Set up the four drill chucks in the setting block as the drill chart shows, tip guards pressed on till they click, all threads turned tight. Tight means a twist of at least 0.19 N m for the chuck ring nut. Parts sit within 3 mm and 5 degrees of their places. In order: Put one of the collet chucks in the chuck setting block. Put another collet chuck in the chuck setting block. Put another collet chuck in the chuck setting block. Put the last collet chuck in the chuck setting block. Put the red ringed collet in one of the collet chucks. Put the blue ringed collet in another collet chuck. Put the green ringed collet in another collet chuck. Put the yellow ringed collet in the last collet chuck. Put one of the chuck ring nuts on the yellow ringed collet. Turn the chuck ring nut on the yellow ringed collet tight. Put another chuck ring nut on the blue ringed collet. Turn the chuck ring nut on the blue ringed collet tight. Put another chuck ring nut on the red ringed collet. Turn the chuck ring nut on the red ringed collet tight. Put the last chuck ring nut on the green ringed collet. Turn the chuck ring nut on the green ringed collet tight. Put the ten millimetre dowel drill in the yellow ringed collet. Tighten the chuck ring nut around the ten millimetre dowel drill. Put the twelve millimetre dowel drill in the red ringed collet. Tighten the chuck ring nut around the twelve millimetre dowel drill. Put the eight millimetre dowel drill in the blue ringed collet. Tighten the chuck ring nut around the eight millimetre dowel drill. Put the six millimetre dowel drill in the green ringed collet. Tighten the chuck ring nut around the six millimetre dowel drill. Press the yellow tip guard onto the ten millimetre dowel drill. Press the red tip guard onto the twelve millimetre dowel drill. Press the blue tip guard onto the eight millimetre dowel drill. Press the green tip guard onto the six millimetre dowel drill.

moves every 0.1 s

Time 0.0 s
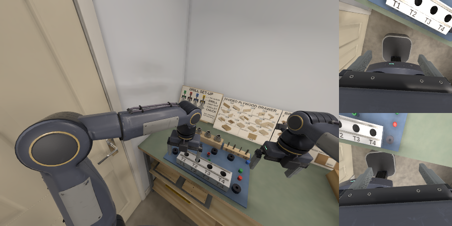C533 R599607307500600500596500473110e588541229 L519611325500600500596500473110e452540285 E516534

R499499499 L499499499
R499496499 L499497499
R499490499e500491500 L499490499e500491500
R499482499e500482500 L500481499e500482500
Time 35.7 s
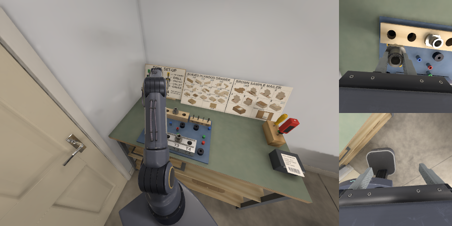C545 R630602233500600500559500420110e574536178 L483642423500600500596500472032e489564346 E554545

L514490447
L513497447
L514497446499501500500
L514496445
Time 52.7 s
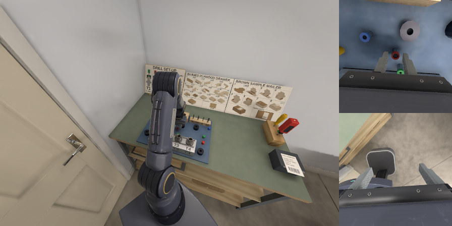C545 R630602233500600500559500420110e573537178 L519676381500600500595500468034e501554337 E554545

L499505499
L500502499
hold
hold
hold
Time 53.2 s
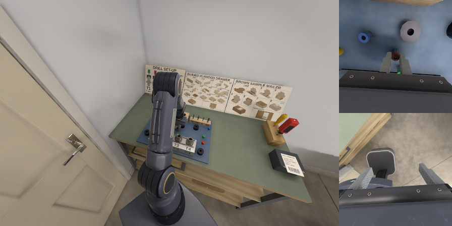C545 R630602233500600500559500420110e574536178 L519676381500600500595500468018e502555338 E554545

hold
hold
L499487499
L498472497
L494458492
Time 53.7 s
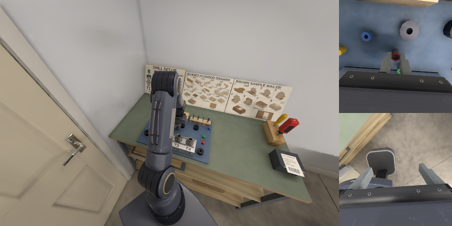C545 R630602233500600500559500420110e573537178 L519671380500600500595500468018e500552334 E554545

L488453486
L482455478
L477461473
L474465468
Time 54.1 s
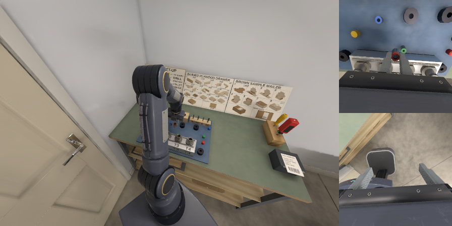C545 R630602233500600500559500420110e574537178 L512653373500600500595500468018e489541320 E554545

L472470466
L473481468
L476492472
L486504483
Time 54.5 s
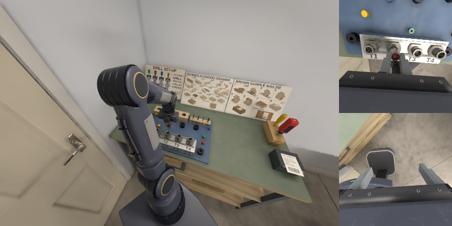C545 R630602233500600500559500420110e574537179 L502645360500600500595500468018e476536305 E554545

L494511493
L499511498
L500506499
L499502499
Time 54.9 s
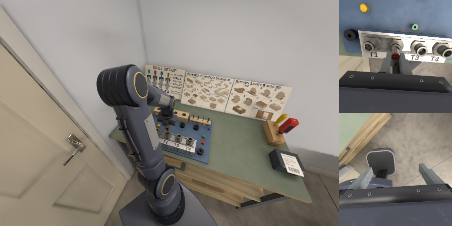C545 R630602233500600500559500420110e574537179 L500649358500600500595500468018e477536306 E554545

hold
hold
hold
L500501500
L500502500
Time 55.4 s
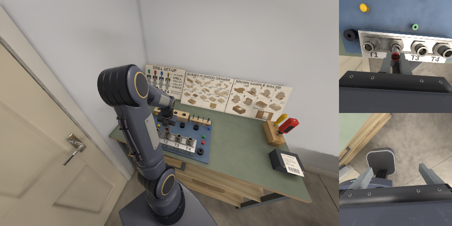C545 R630602233500600500559500420110e574537179 L500649358500600500595500468018e477537306 E554545

L499504499
L499505499
L499508499
L500510499
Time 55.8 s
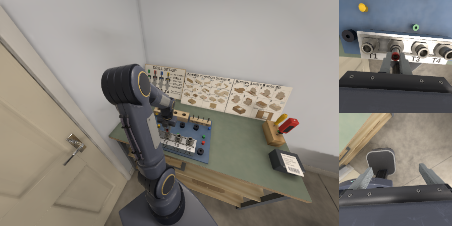C545 R630602233500600500559500420110e574537179 L500652358500600500595500468018e478537308 E554545

L500511499
L499510499
L499508500
L499506499
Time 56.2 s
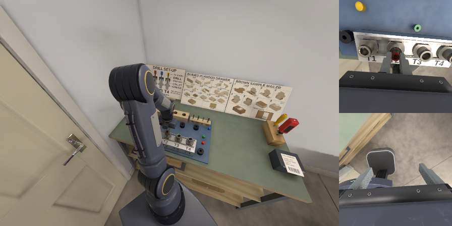C545 R630602233500600500559500420110e574537179 L500656358500600500595500468018e481538311 E554545

hold
hold
L500500499500500500515
hold
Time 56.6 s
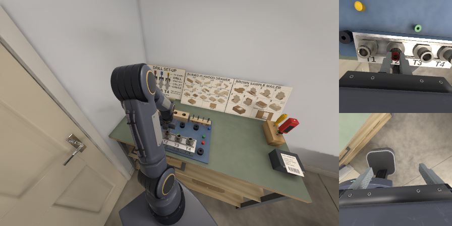C545 R630602233500600500559500420110e574537179 L500657358500600500595500468018e481538312 E554545

hold
hold
hold
hold
L499497500
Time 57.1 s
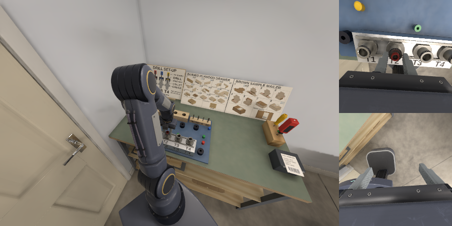C545 R630602233500600500559500420110e574537179 L500657358500600500595500468033e481538312 E554545

L499485501
L500475505
L503481521
L506496538
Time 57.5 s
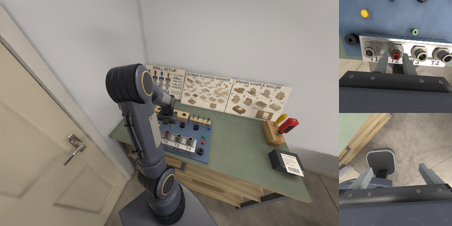C545 R630602233500600500559500420110e574537179 L502650365500600500595500468033e480537310 E554545

L507509549
L507515551
L507518550
L507520548
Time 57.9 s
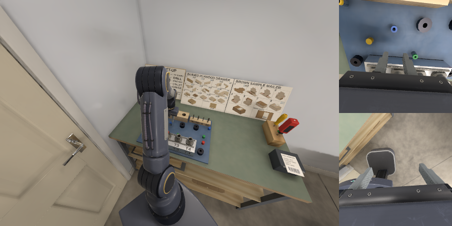C545 R630602233500600500559500420110e574537178 L505657386500600499595500468033e491545326 E554545

L505527538
L503533526
L501530513
L500521504
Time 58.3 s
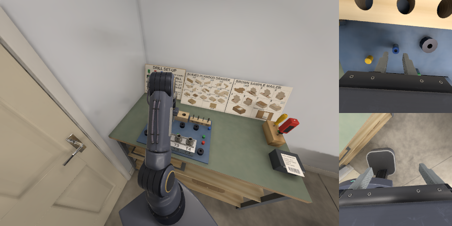C545 R630602233500600500559500420110e573536178 L506668395500600499595500468033e497555339 E554545

L500512500
L499506499
hold
hold
L500499498
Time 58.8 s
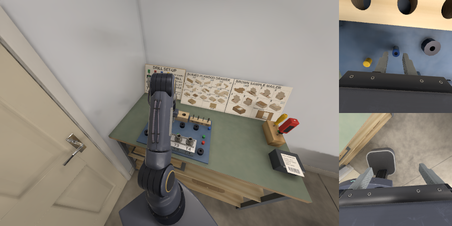C545 R630602233500600500559500420110e574536178 L506671395500600500595500468033e497557341 E554545

hold
L500500499
L500502499
L500506499
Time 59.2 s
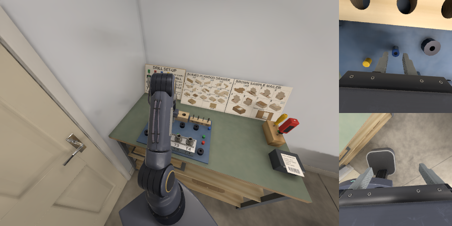C545 R630602233500600500559500420110e574536178 L506672395500600500595500468033e497557341 E554545

L500509499
L500510500500500500467
L500508500
L500505499
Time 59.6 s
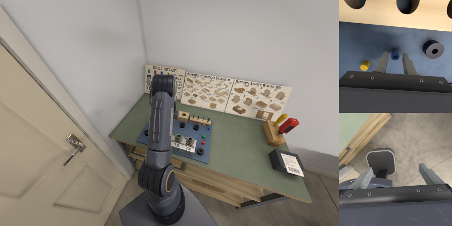C545 R630602233500600500559500420110e574536178 L506676395500600500595500468033e498560343 E554545

hold
hold
hold
hold
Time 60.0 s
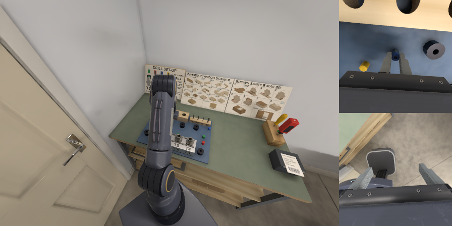C545 R630602233500600500559500420110e574536178 L506676395500600500595500468018e498560343 E554545

hold
hold
L500486498
L500471495
L503461484
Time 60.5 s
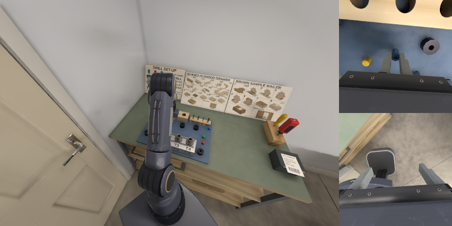C545 R630602233500600500559500420110e574536178 L506669394500600500595500468018e497556340 E554545

L507459473
L511463462
L512470456
L513474454
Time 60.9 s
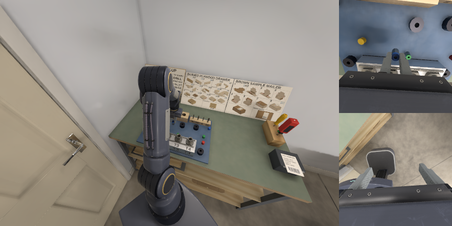C545 R630602233500600500559500420110e574536178 L511655379500600500595500468018e493544326 E554545

L513474453
L513474453
L513476454
L511484457
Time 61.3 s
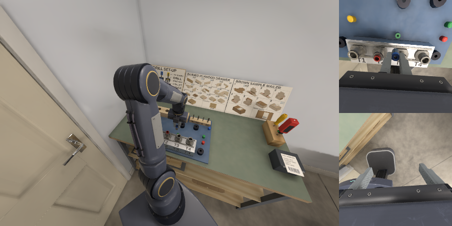C545 R630602233500600500559500420110e574537179 L517645360500600500595500468018e483537311 E554545

L510495463
L506506477
L502512491
L500511498
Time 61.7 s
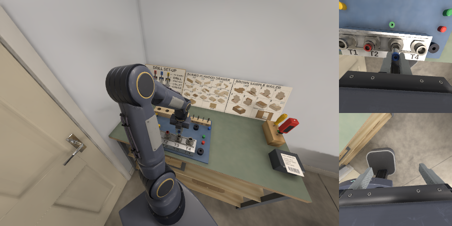C545 R630602233500600500559500420110e574537179 L519647352500600500595500468018e480536308 E554545

L499506500
L499501500
L499500499
hold
hold
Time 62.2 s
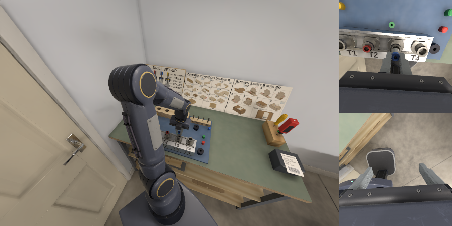C545 R630602233500600500559500420110e574537179 L519649352500600500595500468018e482537309 E554545

L500501499
L500502499
L500504499
L499505499
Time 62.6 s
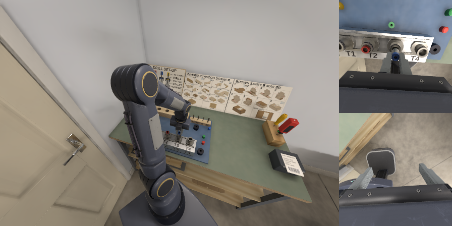C545 R630602233500600500559500420110e574537179 L519651352500600500595500468018e483537310 E554545

L499507499
L499509499
L499511499
L499511499
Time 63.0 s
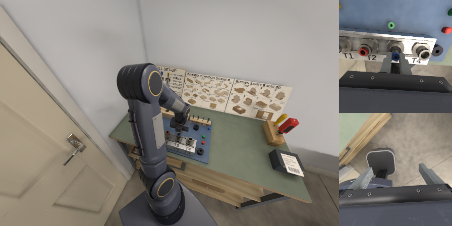C545 R630602233500600500559500420110e574537179 L519655352500600500595500468018e485537312 E554545

L499508499
L499505500
L499502500
hold
L500500499
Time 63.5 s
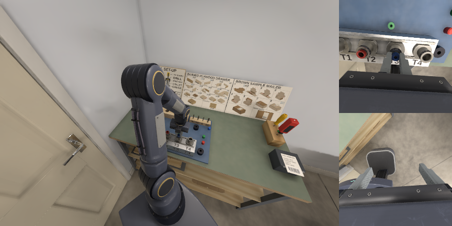C545 R630602233500600500559500420110e574537179 L519657352500600500595500468018e487538314 E554545

hold
L499500499500500500516
hold
hold
hold
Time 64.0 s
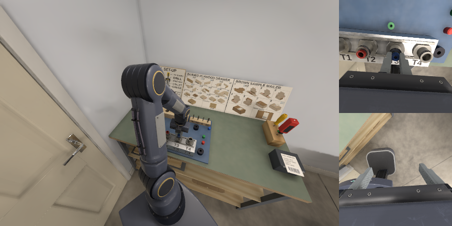C545 R630602233500600500559500420110e574537179 L519657352500600500595500468022e487538314 E554545

hold
hold
L500497499
L500487500
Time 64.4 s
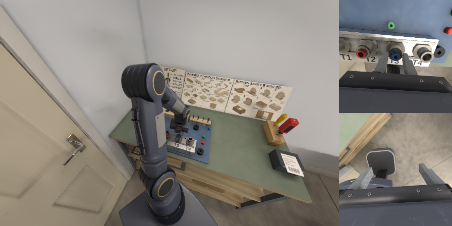C545 R630602233500600500559500420110e574537179 L519657352500600500595500468034e487538314 E554545

L499478503
L500482516
L500495530
L501513536500500500500
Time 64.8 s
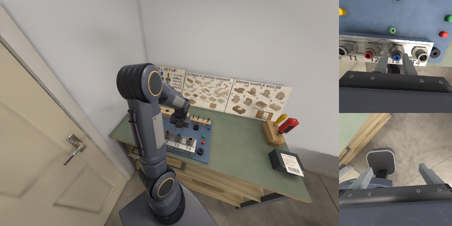C545 R630602233500600500559500420110e574537179 L519651359500600500595500468034e486538313 E554545

L500528531
L500537518
L499537507
L499527500
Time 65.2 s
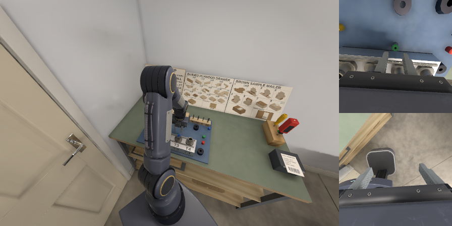C545 R630602233500600500559500420110e573537178 L519663367500600499595500468034e496544325 E554545

L499518499
L500510499
L500505499
L499501499
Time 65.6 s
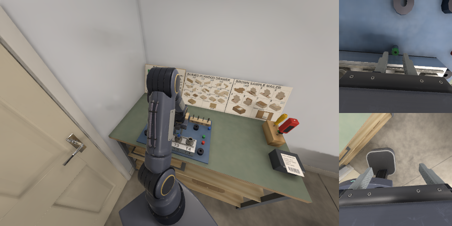C545 R630602233500600500559500420110e573536178 L519670367500600500595500468034e499546328 E554545

L499500499
hold
hold
L499504500
L499508500
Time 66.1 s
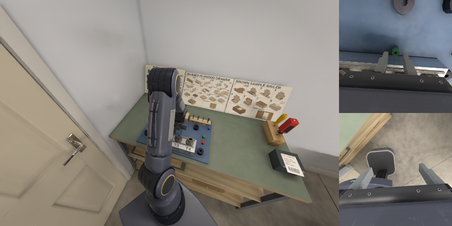C545 R630602233500600500559500420110e574537179 L519671367500600500595500468034e499547329 E554545

L499512500
L500513500500500500467
L500510499
L500506499
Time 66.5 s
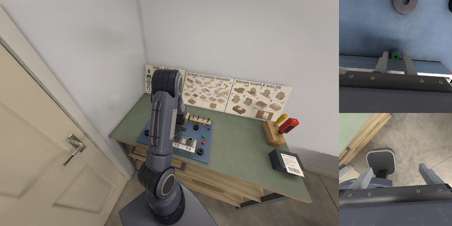C545 R630602233500600500559500420110e574537178 L519676367500600500595500468034e501550332 E554545

L499502499
hold
hold
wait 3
L500484499
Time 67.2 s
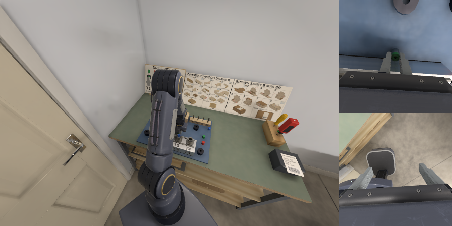C545 R630602233500600500559500420110e573536178 L519677367500600500595500468018e502550332 E554545

L499468499
L499452499
L497446499
L489445499
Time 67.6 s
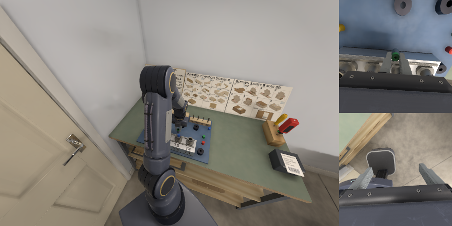C545 R630602233500600500559500420110e573537178 L519659367500600500595500468018e494542322 E554545

L478450498
L464461496
L453472495500500500500
L445485495
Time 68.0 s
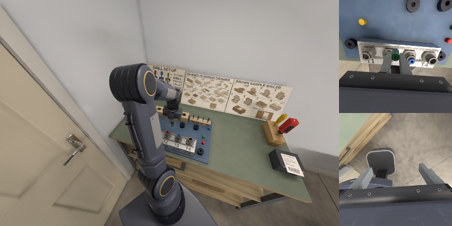C545 R630602233500600500559500420110e574537179 L506642366500600500595500468018e480537309 E554545

L443494495
L447504495
L456512495
L474517497
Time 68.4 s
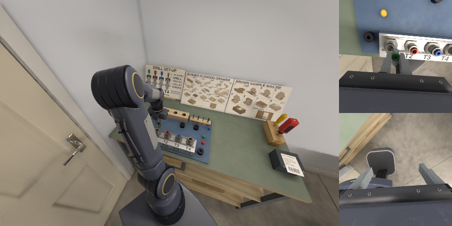C545 R630602233500600500559500420110e574537179 L487643365501600500595499468018e475536304 E554545

L489517499
L498513500
L500506499
hold
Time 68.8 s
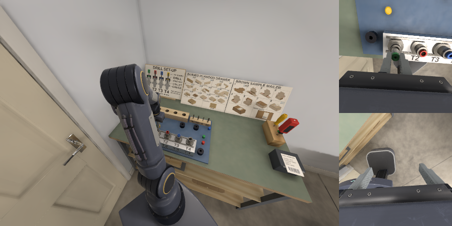C545 R630602233500600500559500420110e574537178 L482649364500600500595500468018e477537307 E554545

hold
hold
L499501499
L499503499
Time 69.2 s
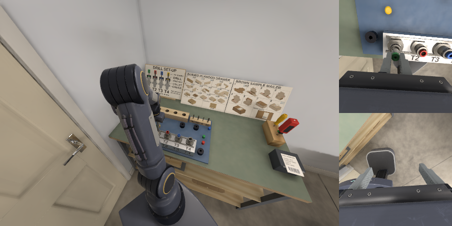C545 R630602233500600500559500420110e574537179 L482649364500600500595500468018e477537308 E554545

L499504499
L500505499
L500507499
L499510499
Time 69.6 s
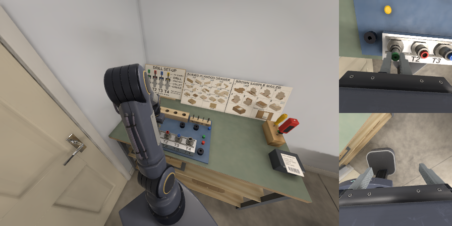C545 R630602233500600500559500420110e574537179 L482652364500600500595500468018e479537309 E554545

L499511499
L499510499
L500508499
L500506499
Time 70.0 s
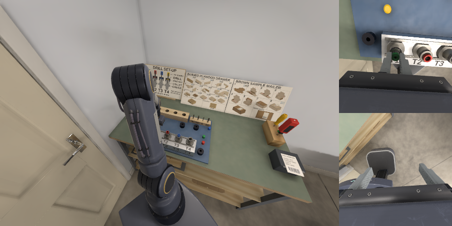C545 R630602233500600500559500420110e574537179 L482656364500600500595500468018e481538313 E554545

hold
hold
L499500499500500500516
hold
hold
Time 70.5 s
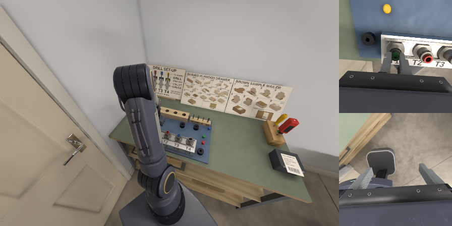C545 R630602233500600500559500420110e574537179 L482657364500600500595500468023e481539314 E554545

hold
hold
hold
L500497499
L500486500
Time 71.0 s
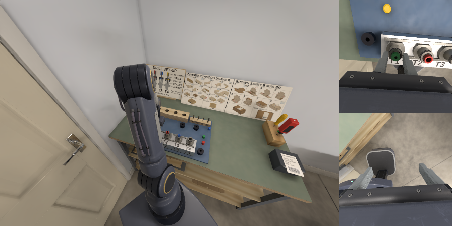C545 R630602233500600500559500420110e574537179 L482657364500600500595500469034e481539314 E554545

L499476504
L497478518
L495488534
L494500546
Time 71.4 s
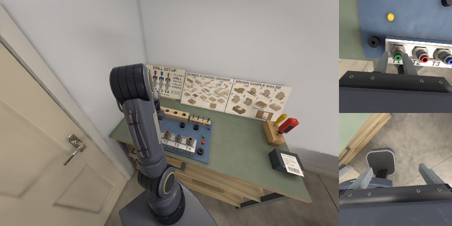C545 R630602233500600500559500420110e574537179 L481650370500600500595500469034e481539314 E554545

L494507549
L494511549
L493511549
L493511550
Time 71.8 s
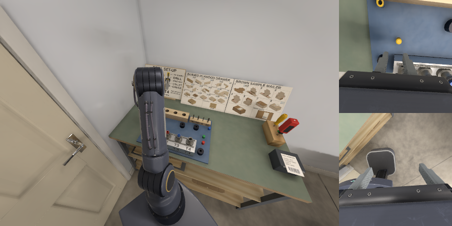C545 R630602233500600500559500420110e574537178 L479653390500600499595500468034e488548331 E554545

L494511549
L494512547
L494516545
L495524536
